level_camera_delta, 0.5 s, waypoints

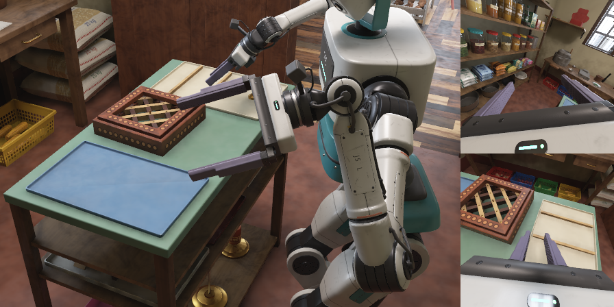R -45 866 1690, -66 73 19, 28 0 96, 37. L -58 528 814, -95 29 -5, -18 -44 88, 128. Base. Camera 967, 1 57 82, 100 -1 0

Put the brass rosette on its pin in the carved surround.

R621525543499479496500 L500500500500500500500 B500500500
